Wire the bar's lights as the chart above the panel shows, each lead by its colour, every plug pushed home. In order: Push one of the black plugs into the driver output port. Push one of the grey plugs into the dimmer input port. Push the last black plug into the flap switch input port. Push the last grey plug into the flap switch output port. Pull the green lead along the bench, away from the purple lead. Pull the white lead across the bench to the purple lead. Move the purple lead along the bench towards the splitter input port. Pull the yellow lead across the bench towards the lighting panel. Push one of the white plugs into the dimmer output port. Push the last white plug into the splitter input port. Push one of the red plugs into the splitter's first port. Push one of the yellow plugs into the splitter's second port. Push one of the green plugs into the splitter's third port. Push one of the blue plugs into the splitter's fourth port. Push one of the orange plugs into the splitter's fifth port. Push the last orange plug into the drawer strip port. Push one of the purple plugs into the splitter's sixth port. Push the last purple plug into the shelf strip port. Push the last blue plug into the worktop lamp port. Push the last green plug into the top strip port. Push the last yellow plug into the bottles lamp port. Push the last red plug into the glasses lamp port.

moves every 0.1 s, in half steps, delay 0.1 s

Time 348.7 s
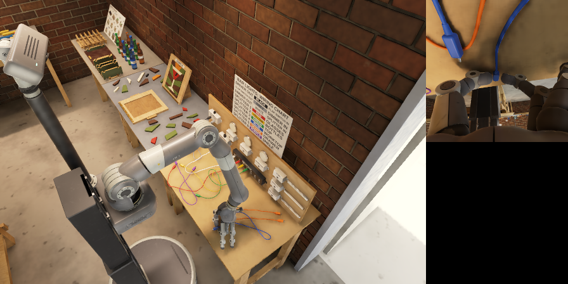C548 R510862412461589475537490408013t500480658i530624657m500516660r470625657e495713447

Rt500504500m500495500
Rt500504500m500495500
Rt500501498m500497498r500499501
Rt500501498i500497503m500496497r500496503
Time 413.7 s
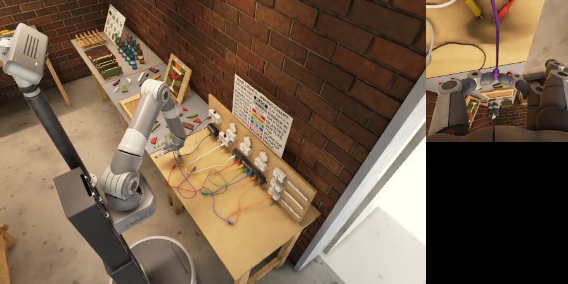C548 R436832537470585543408487462005t500483658i530604672m500512660r470595677e443680476

R480406546505504512500t500515490i500496502m500477485
R487398540505504512500t500516489i500498501m500476483
R494392531508504510500
R503386519507506512500i500498500
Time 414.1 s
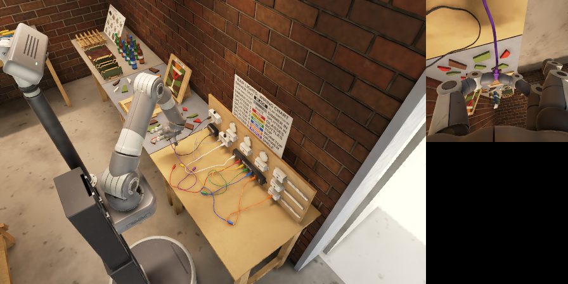C548 R433810546465581548408481465005t500483658i530601674m500512660r470595676e440667467

R514384508507508512500
R528382497507508512500i500497501
R538382487507508512500i500495502m500476484
R545382479507510512500
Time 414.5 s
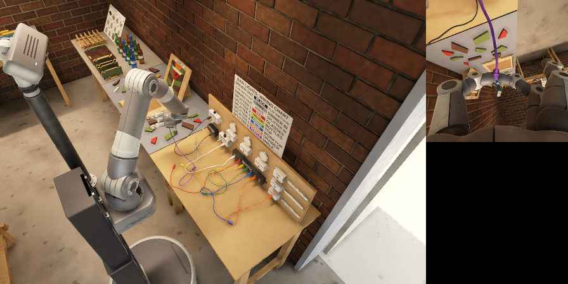C548 R438783546462575554408475470005t500483658i530597675m500512660r470595676e438654452

R550382474509510513500
R551382472509510513500
R551384472507510512500
R549384471508510510500
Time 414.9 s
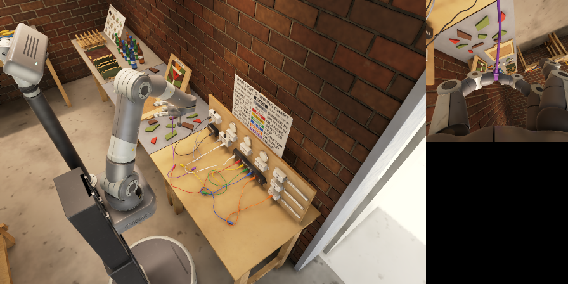C548 R449757540461568562408469476005t500483658i530594676m500512660r470595676e435644435

R549382471508510510500
R551382472509510513500
R551382472509510513500
R550382474510510511500
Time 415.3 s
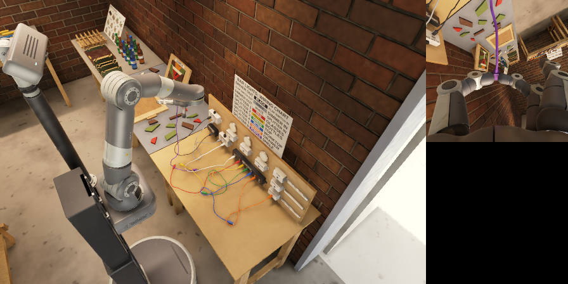C548 R459731533461561569409463482005t500483658i530594676m500512660r470595676e430639421

R550384474508510510500
R550382474510512511500
R550382474510512511500
R548382473510512511500
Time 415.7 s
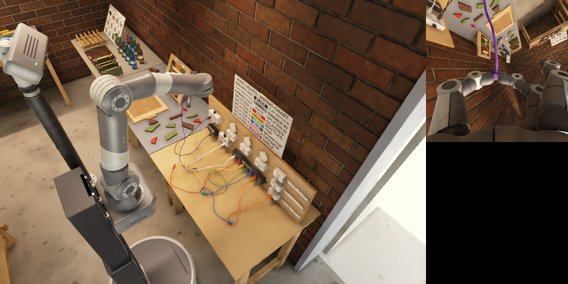C548 R470705528464553576411457487005t500483658i530594676m500512660r470595676e426636412

R548384473510510509500
R548386473510510509500
R546392475508512508500
R534418480506508508500
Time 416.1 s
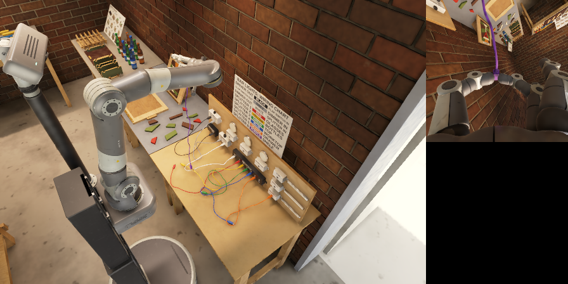C548 R481680522468546583413452493005t500483658i530594676m500512660r470595676e423635407

R522444487505506505500
R511472497
R504490501502500501500t500515490m500478485r500499500
Rt500512493i500497501m500483490r500497501
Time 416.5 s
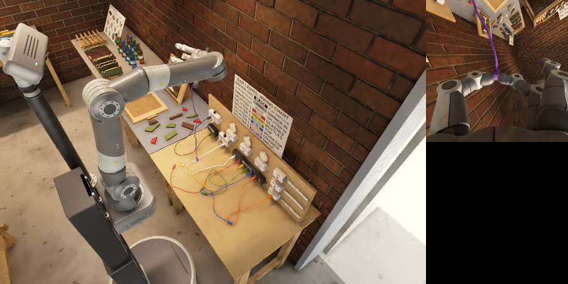C548 R484672520469544584414450494005t500483658i530594676m500512660r470594677e423635407

Rt500508495i500496502m500488494r500496502
Ri500498501m500489494r500499501
Ri500501500r500501500
Rr500502499
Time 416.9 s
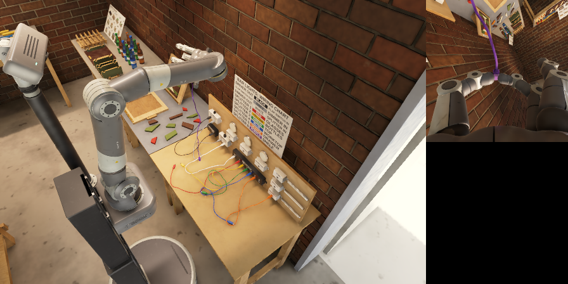C548 R484672520469543584414450493005t500483658i530592677m500512660r470592678e423635407

hold
hold
hold
hold
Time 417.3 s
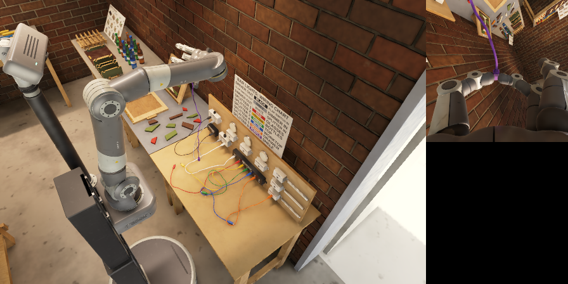C548 R484672520469543584414450493005t500483658i530593677m500512660r470593677e423635407

Ri500501499r500501499
hold
hold
hold
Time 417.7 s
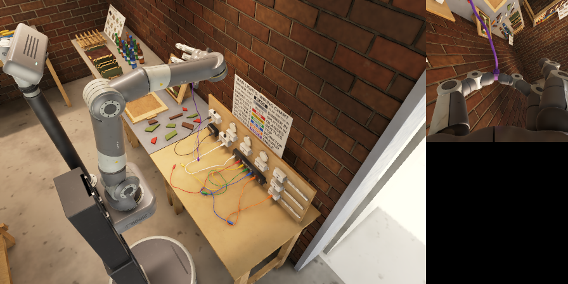C548 R484672520469543584414450493005t500483658i530594676m500512660r470594676e423635407

hold
hold
hold
hold
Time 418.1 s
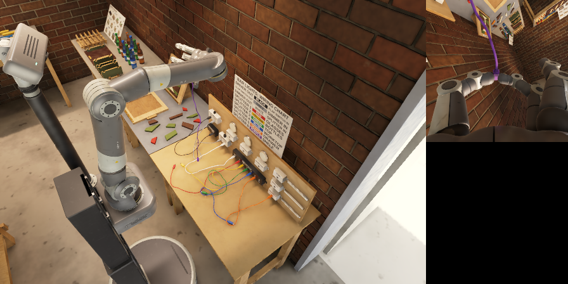C548 R484672520469543584414450493005t500483658i530594676m500512660r470594676e423635407

hold
hold
hold
hold
